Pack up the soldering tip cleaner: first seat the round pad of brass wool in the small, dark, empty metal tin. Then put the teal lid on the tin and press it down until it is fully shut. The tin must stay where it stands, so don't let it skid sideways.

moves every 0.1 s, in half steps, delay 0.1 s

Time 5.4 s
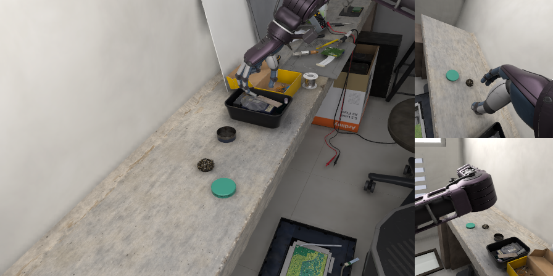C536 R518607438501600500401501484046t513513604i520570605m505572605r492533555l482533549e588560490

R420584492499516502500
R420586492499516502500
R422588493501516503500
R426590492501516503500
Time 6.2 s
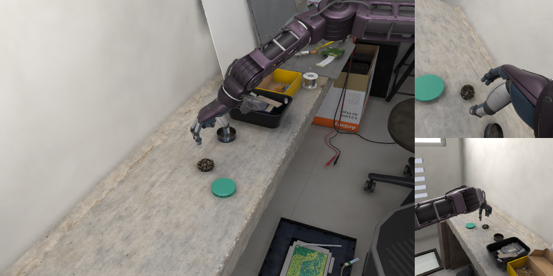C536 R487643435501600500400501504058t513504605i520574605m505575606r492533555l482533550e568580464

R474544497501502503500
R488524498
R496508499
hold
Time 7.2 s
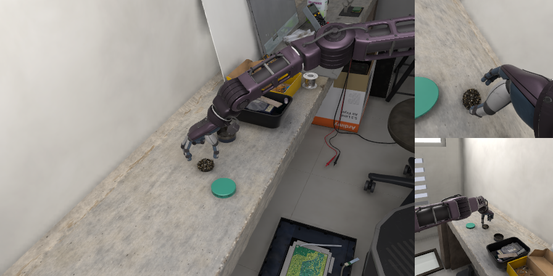C536 R481653435500600500400500506058t513504605i520574605m505575606r492533555l482533550e566590453

R503496499
hold
hold
R506504500
R512512502
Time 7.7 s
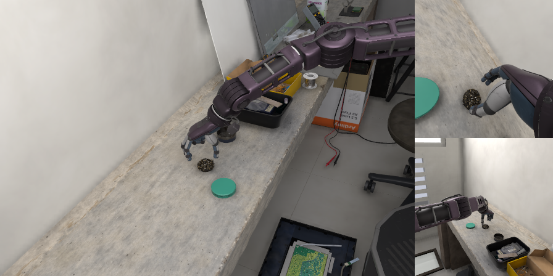C536 R481653435500600500400500506058t513504605i520574605m505575606r492533555l482533550e566590454

R512522502
R509528503t500506500i500494500m500494500
R506524500t500502500i500499500m500499500
R504514499t500507500i500497500m500497499r500501499
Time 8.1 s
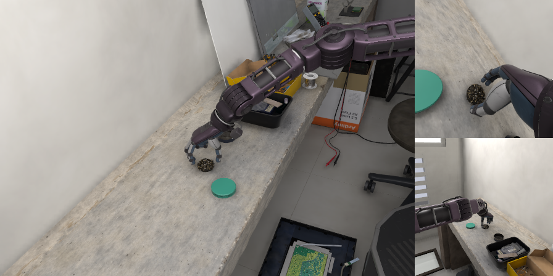C536 R483658435500600500400500506052t513507605i520571605m505572606r492533555l482533550e567592455

R503506499t500504500i500495500m500495500r500501500
Rt500504500i500495500m500495500
Rt500504500i500495500m500495500
Rt500499500i500501500m500495500
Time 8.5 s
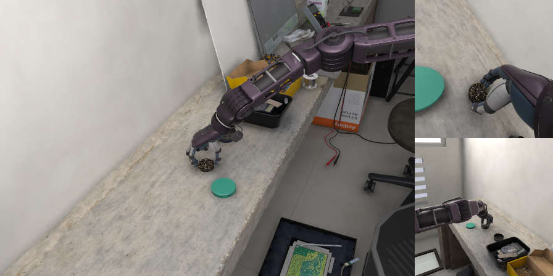C536 R483659435500600500400500506045t513510605i520568606m505568605r492534555l482533550e567593455

Rt500504500i500498500m500498500
Rt501509499i500496499m500497499r500500498l501500498
Rt501514498i499494499m500496498
Rr500500498
Rt500513498i499493499m500494499r500500498l500500498
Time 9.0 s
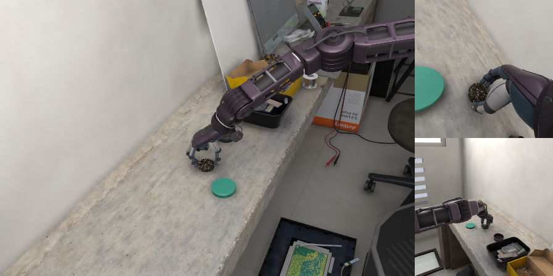C536 R483659435500600500400500506042t513512604i520568605m505567605r492534554l482533548e567593455

R502490501r500500498e498488499
R504476501r500500498l500500498
R509458512i500493500r500500498l501501498
R517444530
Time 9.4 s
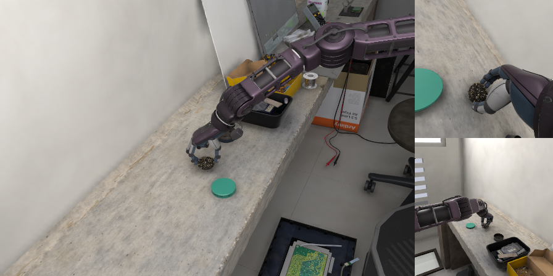C536 R483657436500600500400500506042t512512604i520567605m505567605r492534551l482533546e566591455

R529448555t501512499r500500498l500500498
R539468580
R547488594i499493499r500501498l500500498
R548496598
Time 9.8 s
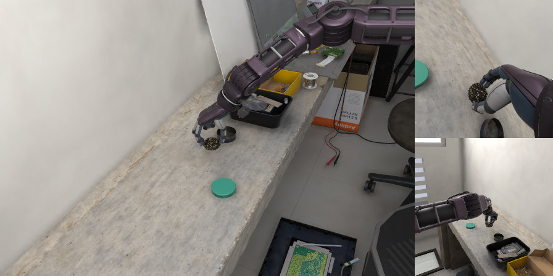C536 R489649448499600500400499506042t512512605i520567605m505566605r492534549l482534544e570583469

R545502588e542488573
R539508576e535496557
R529512555t502513498r500501499l500501500
R519512535
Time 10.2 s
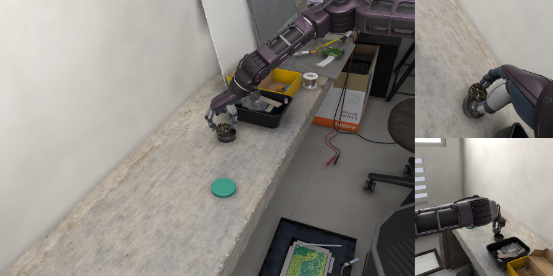C536 R497650465500600500400500506042t512512605i520567605m505566605r492535548l482534543e578580484

R511508517
R504504506
R502500501
hold
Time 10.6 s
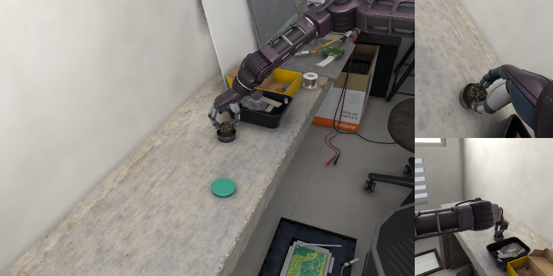C536 R498652468500600500400500506042t513512604i520567605m505566605r492536547l482535543e581581488

hold
R501506498
R501514498
R503518499
R503514499t501510499i499495500m500496499
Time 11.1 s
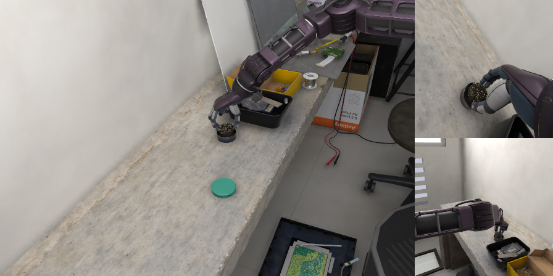C536 R498654468500600500400500506042t513512604i520567605m505566605r492536547l482535543e580582487

R503508499t500503500i500498500m500499500
Rt500499500i500501500m500501500
Rt500497500i500503500m500503500
Rt500495500i500505500m500505500
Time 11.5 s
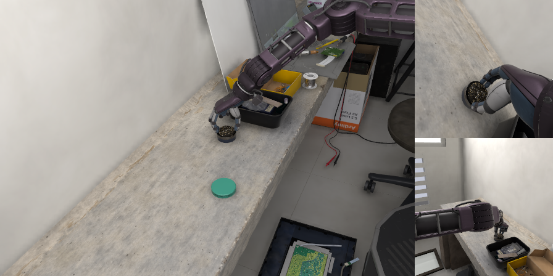C536 R498655468500600500400500506045t513510605i520568605m505567605r492536547l482535543e580583487

Rt500496500
Ri500502500r500500501l500500502
Rr500498505l500499503
Rl500498505
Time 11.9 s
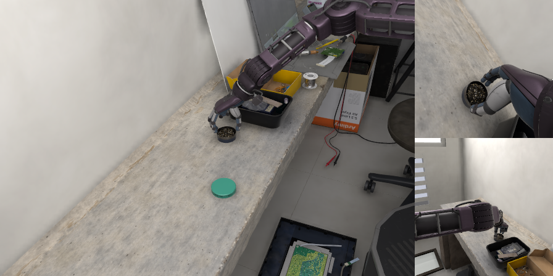C536 R498655468500600500400500506053t513506605i520572605m505572605r492536548l482535544e580583487

Rr500499502
Rr500500502l500500502
Rt500501500l500500501
Rl500500501
Rr500500502l500500501
R501490496t500489500i500511500m500511500l501500501
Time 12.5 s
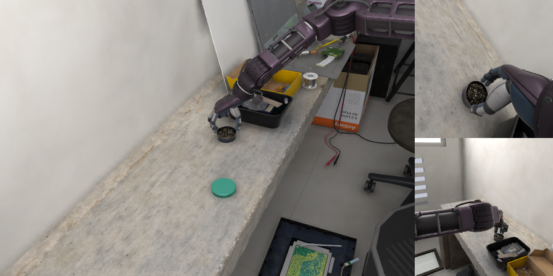C536 R498655468500600500400500506053t513507605i520572605m505572605r492534553l482533549e580583487

R501474492r500500502l501500501
R499466468
R495468432
R494480400m500501500e469486455
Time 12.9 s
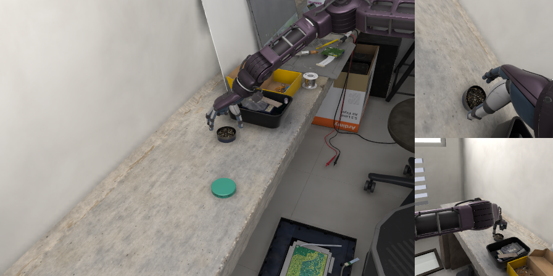C536 R498651464500600500400500506074t513496605i520583606m505582605r492534555l482533550e580582487

R492490387e465488443
R493496383e462492433
R494498381
R493498383
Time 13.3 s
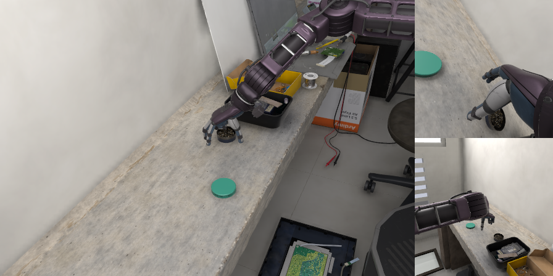C536 R496649442500600500400500506075t513495605i520583606m505583605r492534555l482533550e573579476

R493500383
R493504391
R495514407
R497518431e484514439
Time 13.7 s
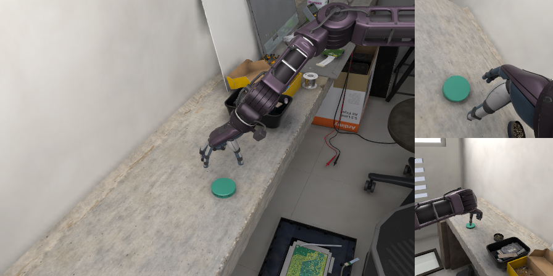C536 R494650420500600500400500506075t513495605i520583606m505583605r492534555l482533550e567581461

R499518457
R500512477
hold
hold
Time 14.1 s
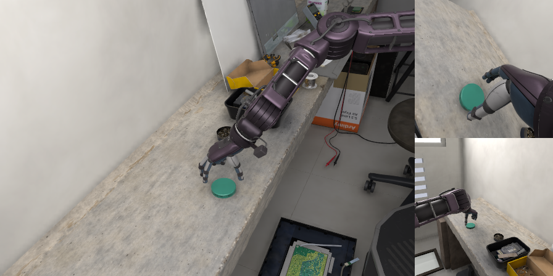C536 R494653412500600500400500506075t513495605i520583606m505583605r492534555l482533550e565584452

hold
R502506501
R502516501
R501526498
R501528498t500505500i500496500m500495500
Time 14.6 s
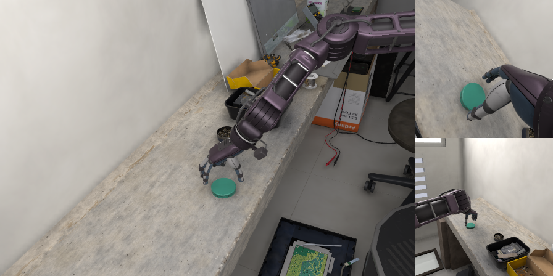C536 R494655412500600500400500506075t513495605i520583606m505583605r492534555l482533550e565585451

R503524499
R502516501t500504500i500496500m500495500
Rt500504500i500496500m500496500
Rt500501500i500499500m501500500
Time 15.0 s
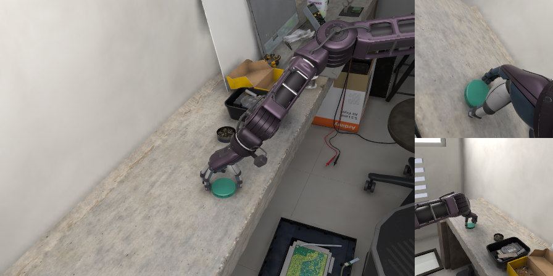C536 R494660412500600500400500506066t513500605i520579606m505578605r492534555l482533550e565588450

Rt500505500i500499500m500498500
Rt500511500i499496500m500495499r500500498l500500498
Rt500516500i499493500m500492499
Rm500492499r500500497
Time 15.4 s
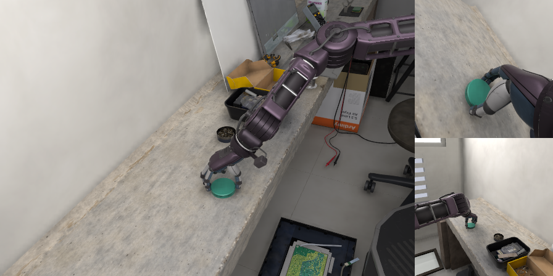C536 R494660412500600500400500506060t513504605i520576605m505576605r492534554l482533549e565588450

Rt501515499i500492500m500491499l501500498
Rt501514499i500493500r500500498
Rt501513500m500492500r500500498l500500498
Rt500511500i499495500m500494500r499500498l500500498
Rt500508500i499497500m500495500r499500498
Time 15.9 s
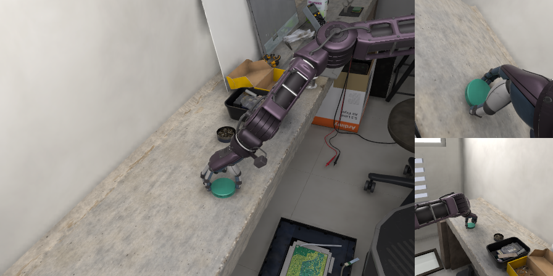C536 R494660412500600500400500506059t513503605i520575605m505575605r492534551l483533546e565588450

R502490501t500505500i500499500m500497500r500501498l500501499
R501478503t500504500r500501499
R502460511m500497500r500501500l500501500
R503442527i500499500m500498500r500500501l500500501
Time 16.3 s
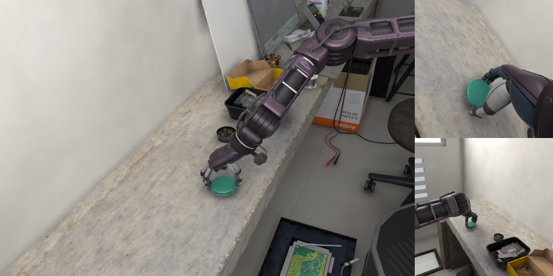C536 R494658413500600500400500506061t513503604i520576605m505576605r492534549l482534545e565587451

R507444551t500504500r500500502
R509466580l500499502e516470567
R508488601m500497500e522478574
R510496608
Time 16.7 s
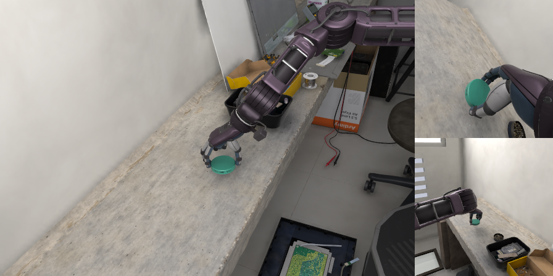C536 R495650425499600500400499506061t513503604i520576605m505576605r492534551l482533546e567581461

R510498608
R511498606t500503501m500498500r500500501
R511498606
R511498604t500503500i499499500l501500501
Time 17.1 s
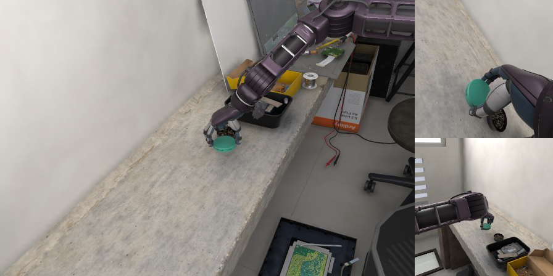C536 R496649446500600500400500506061t513502605i520576605m505576605r492534552l482533547e573580476

R510502595t500508500i499497501m500496500e528502546
R508508579t500513500i499495501m500494500r500500499l500501499
R506512560t501516500i500493501m500492499r500500498l500500498
R503514537t501514500l500500498
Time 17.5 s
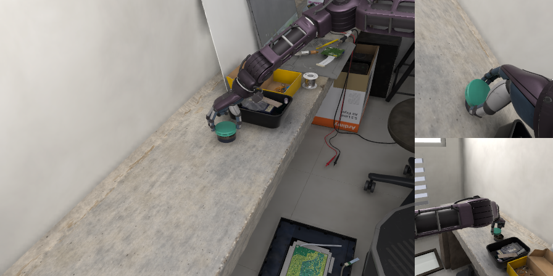C536 R498651464500600500400500506060t513504605i520576606m505576606r492534552l482534547e579580486

R502508518t500514500r500500498l500501498
R502504505t500515499i499493500m500491499r500500498
Rt500516499r500500498l500501498
hold
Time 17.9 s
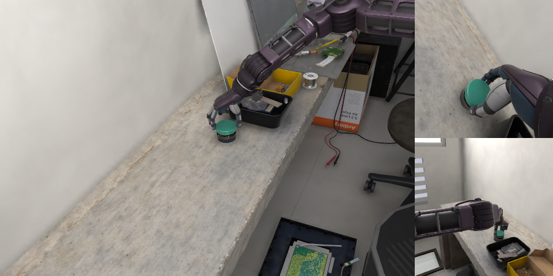C536 R498652468500600500400500506059t513504605i520575606m505575605r492534549l482535544e580582487

Rt501515500m500492499r500501499
Rt500511500i500495500m500494499
R501504498t500510500i500496500r499501499
R501512498t500509500m500495500
R501516498r500501499
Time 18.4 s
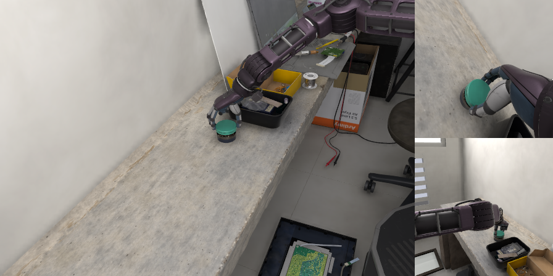C536 R498653468500600500400500506059t513503605i520576606m505575605r492535548l482535543e580582487

R501516498
R501516498i499497500
R503514499e500518500
Rt500508500
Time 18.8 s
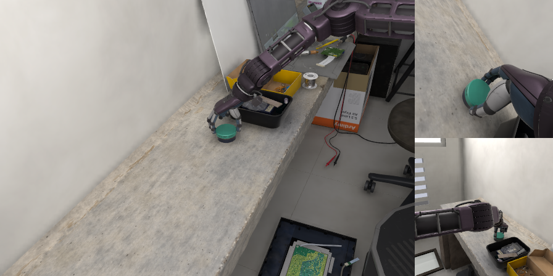C536 R498656468500600500400500506060t513503605i520576605m505576605r492536547l482535543e580584486

hold
Rr500500501
Rm500495499
Rt500507500
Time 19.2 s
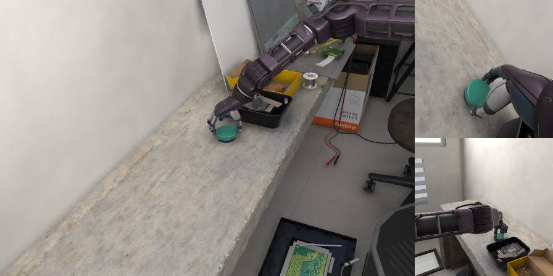C536 R498657468500600500400500506060t513503605i520576605m505576605r492536547l482535543e580585487

Rt500504500i500499500m500498500
Rt500501500i500501500m500500501r500500499
Rt500498500i500502500m500502500
Rt500496500i500504500m500504500
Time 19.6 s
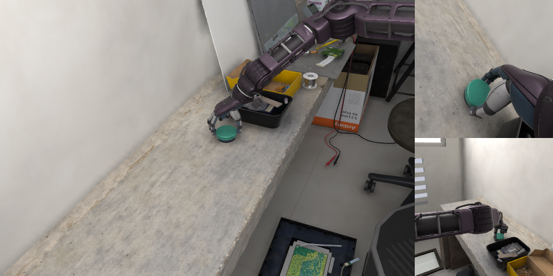C536 R498657468500600500400500506062t513502604i520577605m505577606r492536547l482535543e580585487

hold
Ri500502500r500500501l500500501
Rr500500503
Rr500499503l500498504
R501492498r500498505l500499503
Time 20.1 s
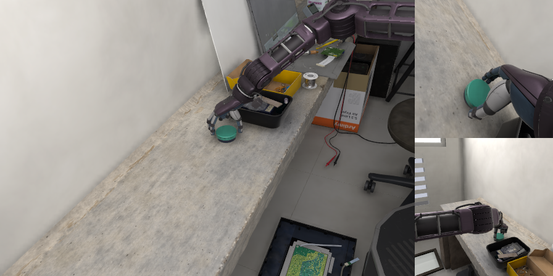C536 R498657468500600500400500506069t512499604i520580605m505580605r492536548l481535544e580585487

R501482498r500499503l501498503
R503476499t500513500i500488500m500488500r500499505l501500504
R503476499
R501482498t500512500i500489500m500488500l500500502
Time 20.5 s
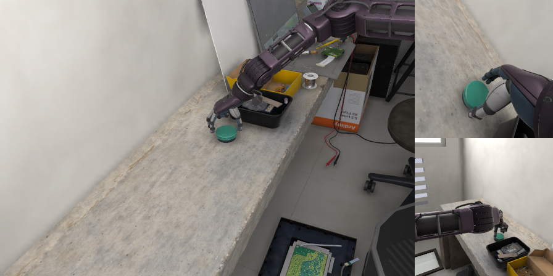C536 R498655468500600500400500506063t512501605i520577606m505577606r492534553l482533548e580584487

R501488498t500501500i500499500m500498500
Rt500506500i500497500m500496499r500500499l500500499
R503498499t500503500i500496500m500497500r499500500l501500500
R503502499t500504500l501500500
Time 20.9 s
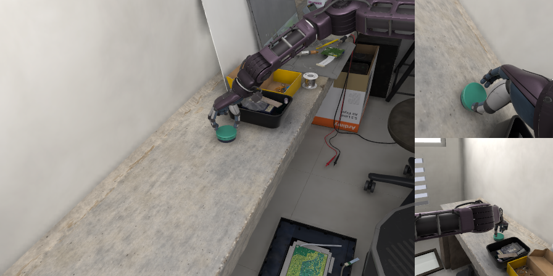C536 R498653468500600500400500506044t513511605i520568606m505567605r492534556l482533550e581583488

R502504501t500504500i500497500m500497500r500500499
R500504500t500499500i500499500m500499500r501500500
R501504498t500499500
R503504499t500499500
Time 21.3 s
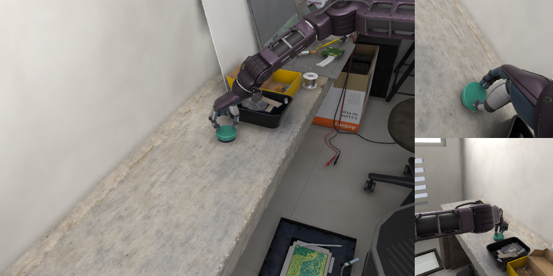C536 R498653468500600500400500506035t513516605i520564606m505563605r492534555l483533550e580584488

R503504499r499500500
R503504499
hold
R501502498
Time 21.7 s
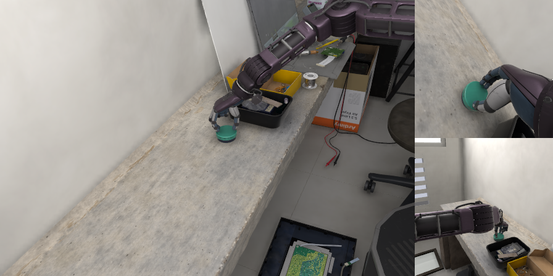C536 R498655468500600500400500506036t512515605i520564606m505563605r492534555l483533550e580584487

R501504498
R503504499
R503504499
R503508499
hold
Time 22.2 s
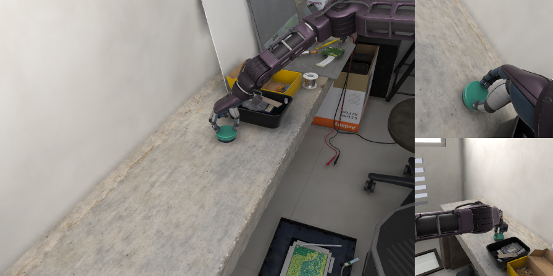C536 R498655468500600500400500506036t512515605i520564606m505563605r491534555l483533550e580585487

R503512499
R503514499
R503516499
R502516501m501500500
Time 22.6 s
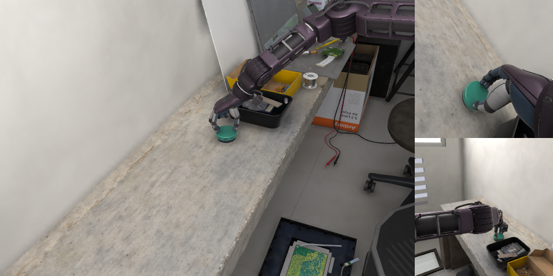C536 R498655468499600500400499506036t512515604i520564605m505564605r491534555l483533550e580585487

R502518501i501499500
R502522501
hold
R503522499
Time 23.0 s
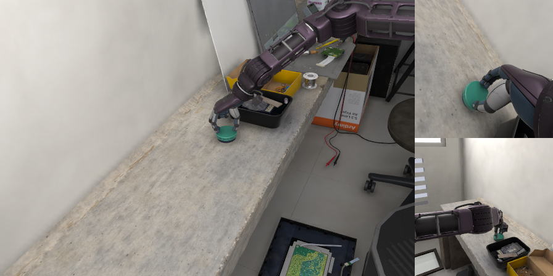C536 R498655468499600500400499506036t513515604i520564605m506563605r491534555l483533550e580585487

hold
Rt501501500m500501501
hold
R503520499i500499499
R503508499
R503492499t501494501i500506500m500508501
R501470498t501479500i500519501m499522500
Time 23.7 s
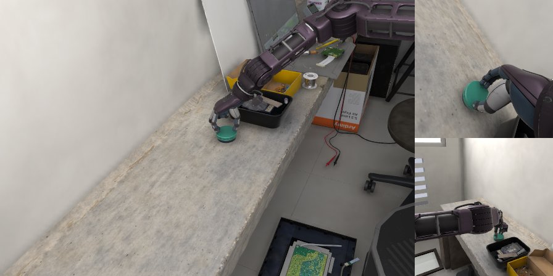C536 R498655468499600500400499506036t512515604i520563605m506564605r491534555l483533550e580585487

R501446498t501471497i500525499m499531498
R508432496t500481498m500519499
R515432495m500506500e517468519
R527434491t499500500m500498501e520464522
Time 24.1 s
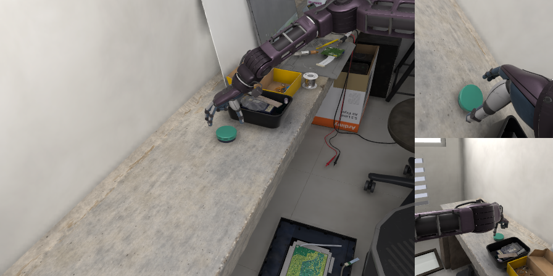C536 R498647468500600500400500506081t513490603i520587604m505592605r491534555l483533550e582582489

R537440486m500498500e530474530
R544446484e530480530
R544454484
R536468488
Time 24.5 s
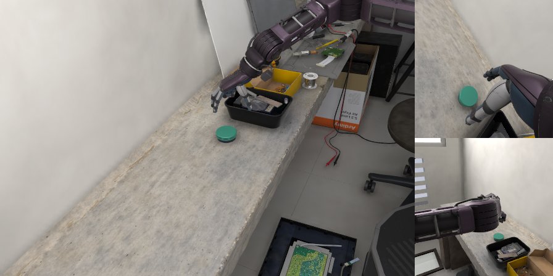C536 R505635465499600500400499506081t513490603i520589604m505590605r491534555l483533550e587576495

R524478492
R512490496
hold
hold
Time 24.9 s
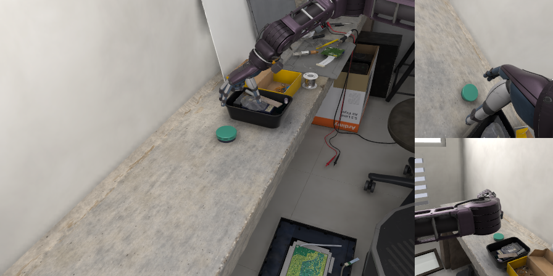C536 R510631464500600500400500506081t513490603i520589604m505590605r491534555l483533550e590575498

R501498498
hold
hold
hold
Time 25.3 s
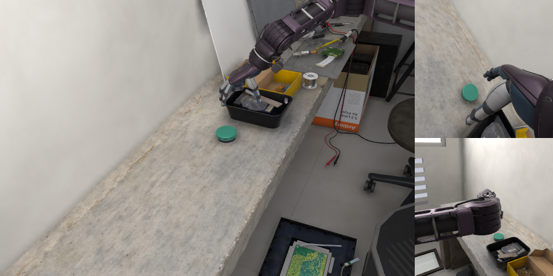C536 R510630464500600500400500506081t513490603i520589604m505590605r491534555l483533550e590575498

hold
hold
hold
hold
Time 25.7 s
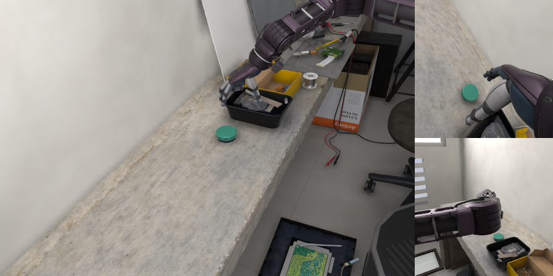C536 R510630464500600500400500506081t513490603i520589604m505590605r491534555l483533550e590575498

done
